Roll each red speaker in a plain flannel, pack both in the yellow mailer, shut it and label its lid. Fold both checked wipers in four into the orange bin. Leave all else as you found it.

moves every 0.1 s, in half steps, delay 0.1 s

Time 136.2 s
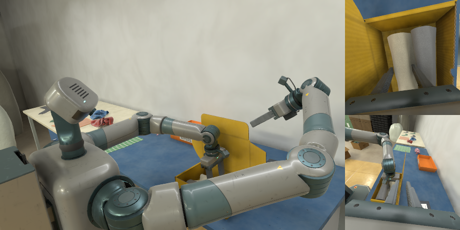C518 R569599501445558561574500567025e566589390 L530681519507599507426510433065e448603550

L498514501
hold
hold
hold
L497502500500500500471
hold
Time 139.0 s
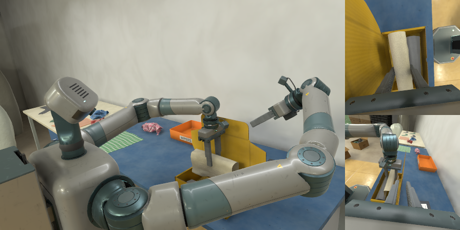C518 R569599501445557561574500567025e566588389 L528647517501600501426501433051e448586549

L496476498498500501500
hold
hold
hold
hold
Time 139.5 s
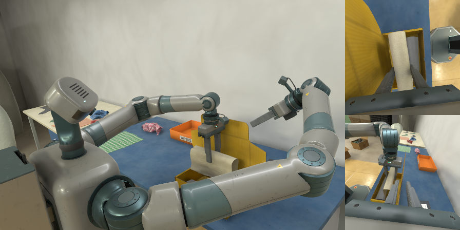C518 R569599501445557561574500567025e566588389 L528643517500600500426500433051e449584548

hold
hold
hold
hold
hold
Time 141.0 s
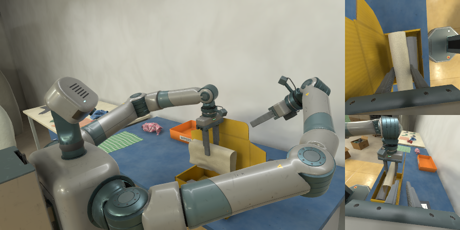C518 R569599501445557561574500567025e566588389 L526634518500600500426500433051e447579548

L458478545
L449488556e449498536
L440492567e443500541
L433494575e435502544
L431494579e431506544
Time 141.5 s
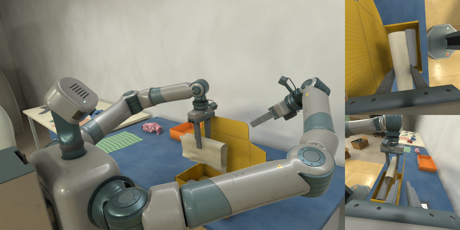C518 R569599501445557561574500567025e566588389 L517630528500600500426500433051e439577554

L430494581e425508543
L430494581e427508539
L434496579e431506534
L434496576
L436498575
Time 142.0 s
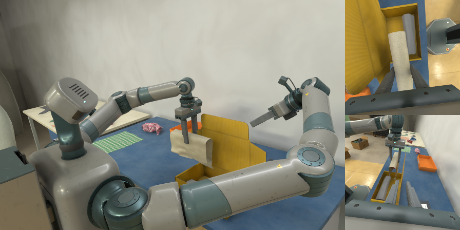C518 R569599501445558561574500567025e566588389 L504630544500600500426500433051e423578562

L437500577
L438502578
L441504576
L445506574
L450510568
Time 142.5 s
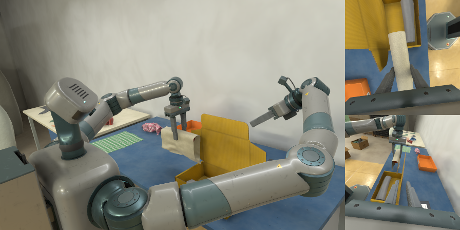C518 R569599501445558561574500567025e566588389 L492631559500600500426500433051e409580567

L455516564
L462532561e464518511
L469550559
L478568548
L484578533
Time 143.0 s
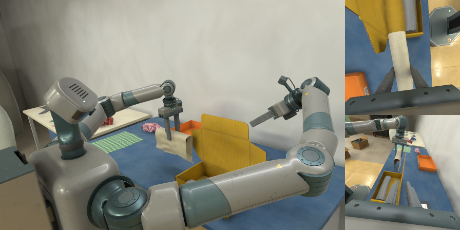C518 R569598501445558561574500567025e566588389 L483637572500600500426500433051e400584570

L489586515
L488586501
L480582485
L468574472e475532506
L458564461
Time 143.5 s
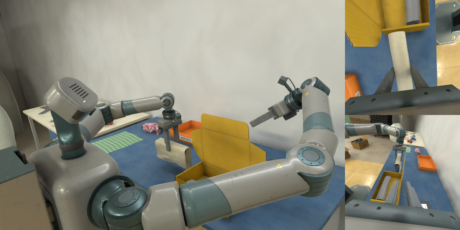C518 R569599501445558560574500567025e566588389 L481654574500600500426500433051e396593572

L449558455
L445554451
L442552450
L442552450
L445552451
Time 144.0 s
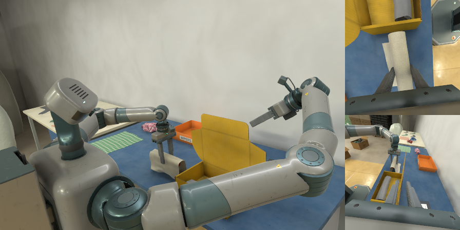C518 R569598501445558560574500567025e566588389 L471667566500600501426501433051e387598573

L446554452
L448556454
L450552457
L455546461
L463534465
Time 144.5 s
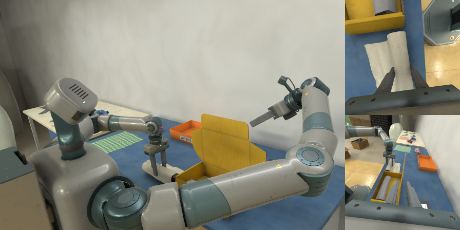C518 R569599501445558560574500567025e566588389 L461678556500600500426500433051e378604573

L470524472
L482514481
hold
hold
hold
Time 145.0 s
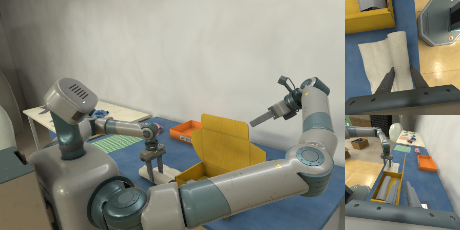C518 R568599501445558560574500567025e566588389 L456683552500600500426500433051e374607572

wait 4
L500496497
hold
hold
hold
L499498498500500500513
L499496498
L499482498
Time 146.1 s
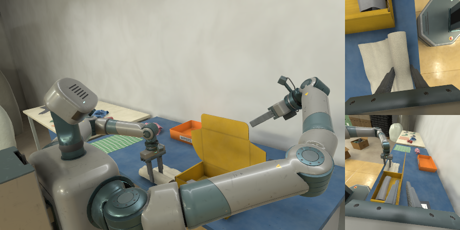C518 R569599501445558560574500567025e566588389 L456683552500600500426500433058e374607572

L499462498e506478501
L501444502
L509436509500500500485
L526444523
L548456540500500500483
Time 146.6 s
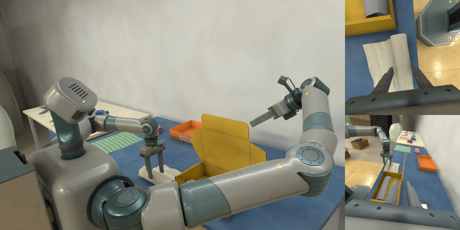C518 R568598501445558561574500567025e566588389 L457676552500600500426500433051e374603573

L561476555
L566496561500500500487
L561512562
L557526560502500499495
L554538555e554512496
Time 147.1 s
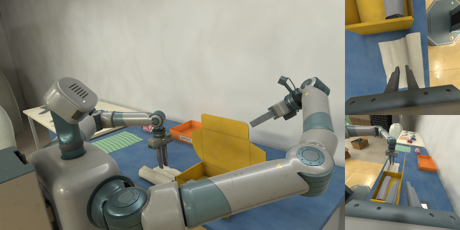C518 R569599501445558560574500567025e566588389 L468672563500600499426499433021e383602573

L549550548e553522495
L540556535e543524494
L527558525
L516554513
L506544505
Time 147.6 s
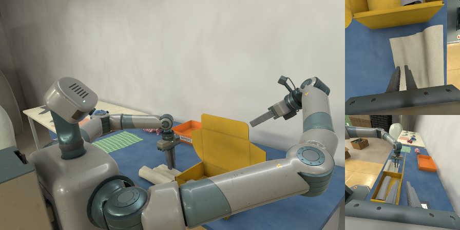C518 R569598501445558561574500567025e566587389 L477681572500600500426500433016e392606572

L503528500
L500512500
L505502504
L511500509500500500497
L519500516500500500508
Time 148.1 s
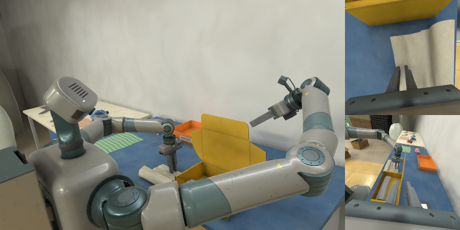C518 R568598501445558561574500567025e566587389 L478687573500600500426500433016e393609572

L525500521
L530500528
L534500530
L536500533
L538500532
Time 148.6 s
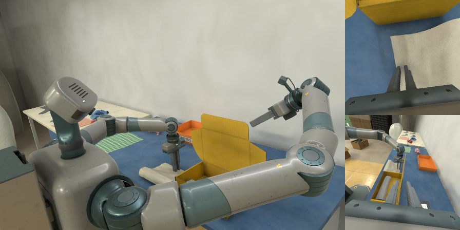C518 R569599501445558561574500567025e566587389 L483687578500600500426500433014e399609571

L536500531
L532500528
L527500525
L522500521
hold
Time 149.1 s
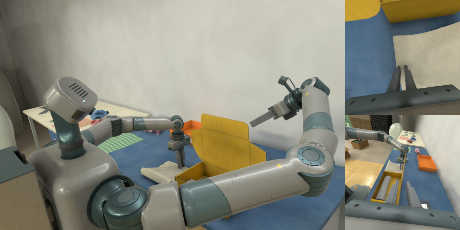C518 R569599501445558561574500567025e566587389 L490687584500600500426500433014e406610569

L506500508
hold
hold
hold
hold
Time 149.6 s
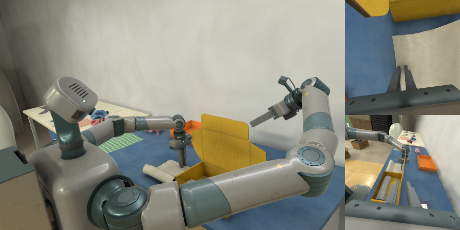C518 R569598501445558561574500567025e566587389 L492687586500600500426500433014e409610569

hold
hold
hold
hold
hold
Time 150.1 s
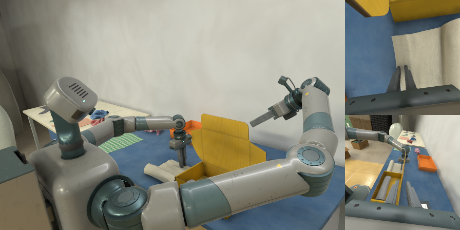C518 R569599501445558561574500567025e566587389 L492687586500600500426500433014e409610569

hold
hold
hold
hold
hold
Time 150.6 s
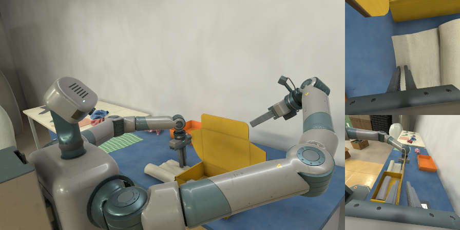C518 R569599501445558561574500567025e566587389 L492687586500600500426500433014e409610569

hold
hold
hold
hold
hold
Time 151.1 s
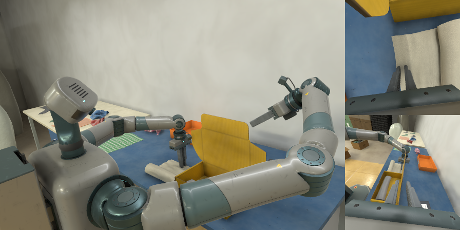C518 R569599501445558561574500567025e566587389 L492687586500600500426500433014e409610569

hold
hold
hold
hold
hold
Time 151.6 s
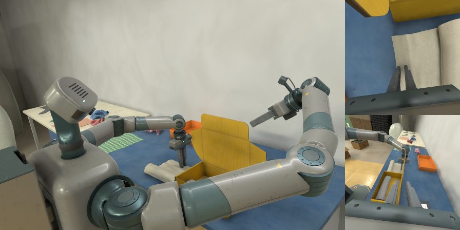C518 R569599501445558561574500567025e566587389 L492687586500600500426500433014e409610569

hold
hold
hold
hold
hold
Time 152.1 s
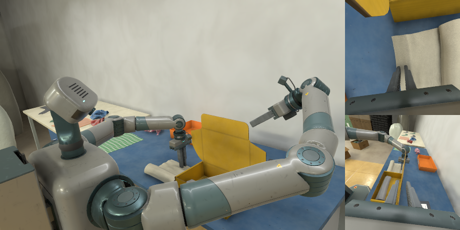C518 R569599501445558561574500567025e566587389 L492687586500600500426500433014e409610569

L505500504
L513500511e527496493
L520500518
L525500521
L527500525
L527500525
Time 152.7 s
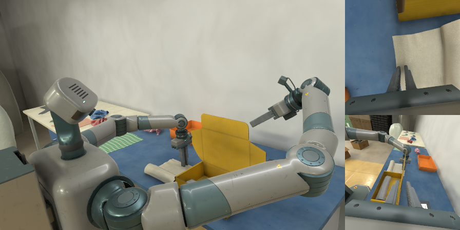C518 R569599501445558561574500567025e566588389 L495687589500600500426500433014e412609568

L522500521
L517500517
hold
hold
hold
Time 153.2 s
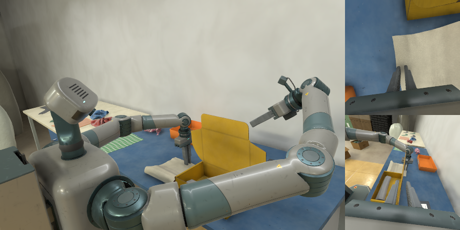C518 R569599501445558561574500567025e566588389 L499687592500600500426500433014e418609566

L500500500
hold
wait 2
L496480498500500500505
L493460493500500500516
L480438482
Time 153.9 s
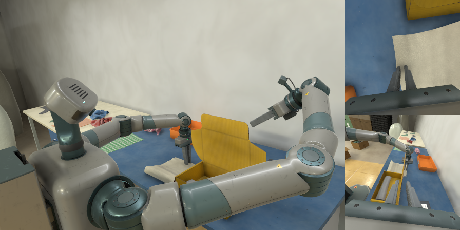C518 R569599501445558561574500567025e566588389 L499687593500600500426500433015e419609566

L465430468502500499514
L441434451e434464525
L426442437500500500511
L415454428
L411464423498500501510
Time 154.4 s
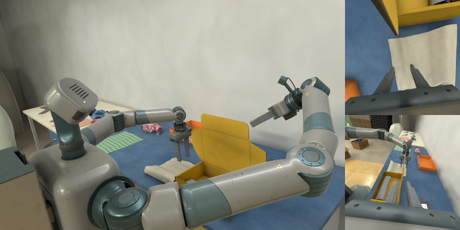C518 R569599501445558561574500567025e566588389 L492675586500600501426501433055e408603570

L410472422
L412478421498500501505
L412484421
L413492422e429494507
L419512428
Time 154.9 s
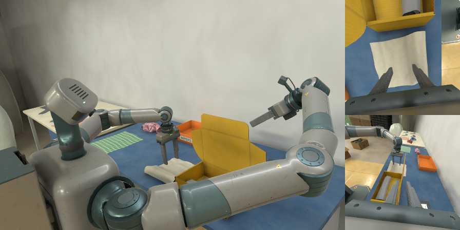C518 R569598501445558560574500567025e566588389 L475669571501600502426501433070e390601573

L429534438
L450556454
L473568475
L489568488
L497560495498500501484
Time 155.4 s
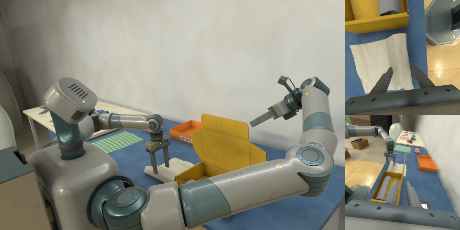C518 R568598501445558561574500567025e566588389 L463676559500600501426501433070e379603573

L498538497
L495520496500500500482
hold
hold
hold
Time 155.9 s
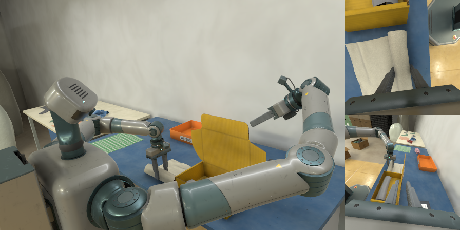C518 R568598501445558561574500567025e566588389 L463684559500600501426501433051e379607573

L495500496
L495488496
L495468496
L497442495
L498418497
L495406493e501456502
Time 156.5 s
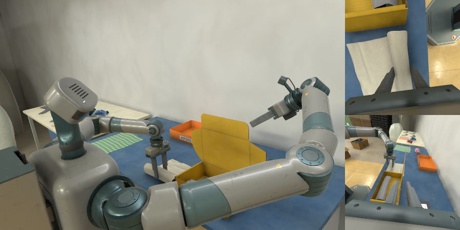C518 R569599501445558560574500567025e566588389 L462681559500600500426500433051e379605573

L494400495e498454501
L493400493e500454500
L493402493e500460500
L493404493e502460499
L493406493e503458498
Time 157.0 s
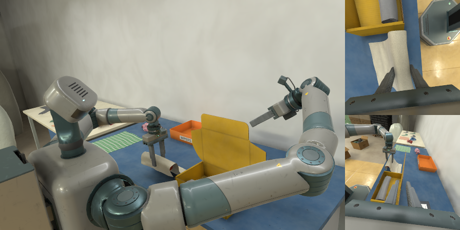C518 R568598501445558561574500567025e566587389 L461662558500600501426500433051e378597573

L491410491
L493418493
L493432493
L494448495
L497468495
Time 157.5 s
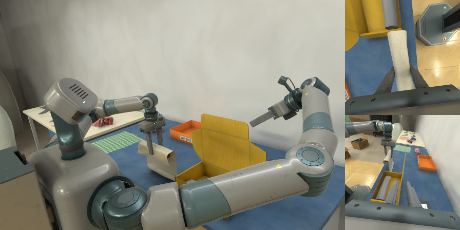C518 R569598501445558560574500567025e566588389 L460645557500600501426500433051e377589572

hold
L499492498
hold
hold
hold
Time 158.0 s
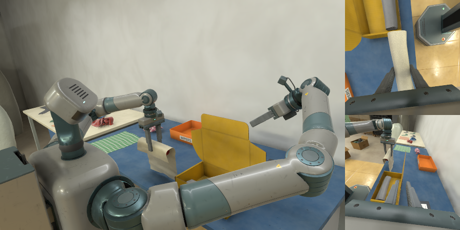C518 R569599501445558560574500567025e566588389 L460642556500600501426500433051e377588572

L506504505
L515512514
L526522526e521506502
L535530532
L541534537
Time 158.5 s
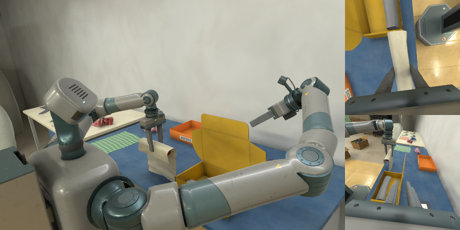C518 R568598501445558561574500567025e566588389 L462643558500600500426500433051e379589572

L544540538
L544540538
L543540536
L541542537
L540542535
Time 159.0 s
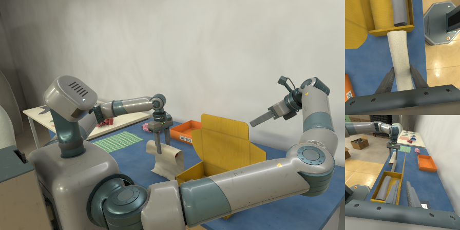C518 R569599501445558561574500567025e567587389 L470652566499600500426500433051e386592573

L540544535
L539546534
L540546533
L539548534e543522494
L538546532e544520493
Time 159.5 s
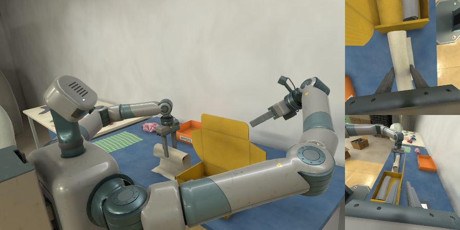C518 R569599501445558561574500567025e567587389 L478661574500600500426500433051e393596572

L538548532e546518492
L538546532
L539546534
L539548534
L538548532
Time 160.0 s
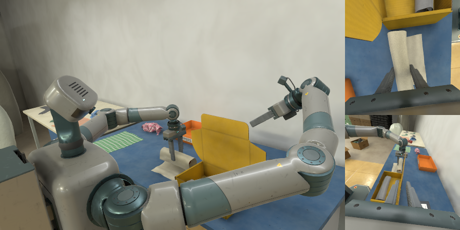C518 R569599501445558561574500567025e567587389 L486671581500600500426500433051e401600571

L535546529
L527540525
L523534518
L515524514
L510514507
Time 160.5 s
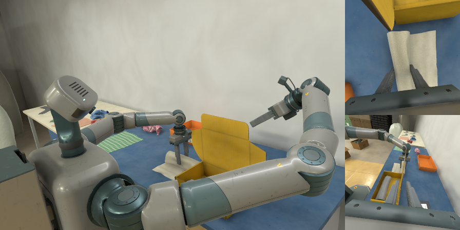C518 R569599501445558560574500567025e567587389 L493681587500600500426500433051e410605569

hold
hold
hold
hold
L499498498500500500512
hold
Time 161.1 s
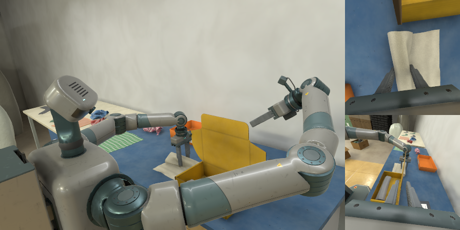C518 R569599501445558561574500567025e567587389 L494683588500600501426500433051e411607568

L499484498
L497466500
L499446498
L501436502500500500478
L516442516
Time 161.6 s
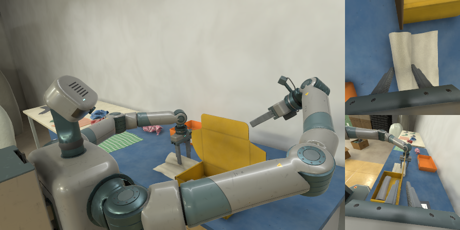C518 R569599501445558560574500567025e567587389 L494680588500600500426500433063e411605568

L534454530500500500480
L543480536e570490475
L540500533e567498474
L525518521e548506481
L509524509
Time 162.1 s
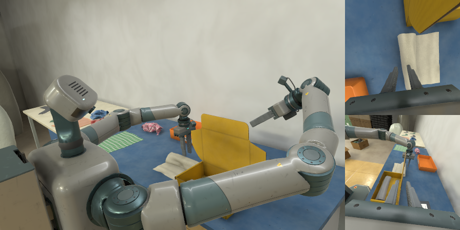C518 R569599501445558561574500567025e567587389 L500672594499600500426500433032e419601566

L492514496
L480502485
L472496478
L470496475
L469498473
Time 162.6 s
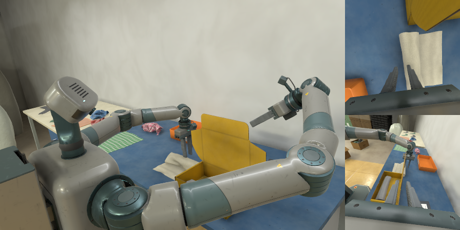C518 R569598501445558561574500567025e566587389 L500675593500600501426500433032e418602566

L469500473
L469500473
L468502472
L468502472
L466502473
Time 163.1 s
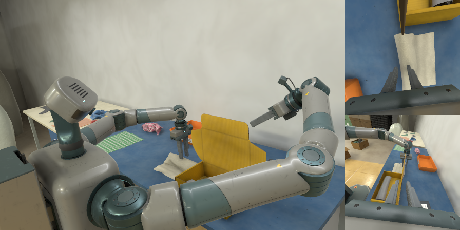C518 R569599501445558561574500567025e566587389 L494674588500600501426501433032e411602569

L468504472
L469504473
L470506475
L471504476
L471500476
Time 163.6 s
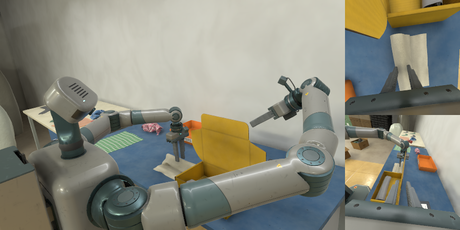C518 R569599501445558560574500567025e566587389 L488675583500600501426500433033e404603570

L470496475e476496505
L471494474e481494504
L471494474e481494504
L470496472498500501497
L469500473
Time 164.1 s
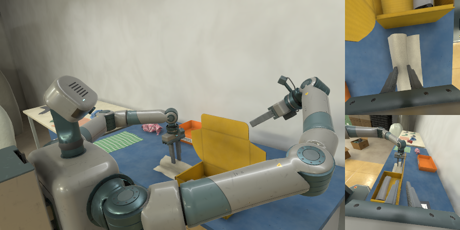C518 R569598501445558561574500567025e567587389 L483674578500600501426501433033e398602572

L469500473
L468502472
L467504474498500501500
L470508475
L472510478498500501503
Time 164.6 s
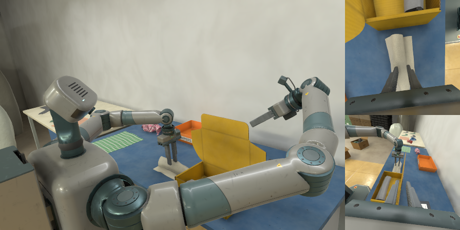C518 R568598501445558561574500567025e567587389 L478673573500600501426501433030e392602572

L476508480
L481498484
L487486489
L501476502
L518468514
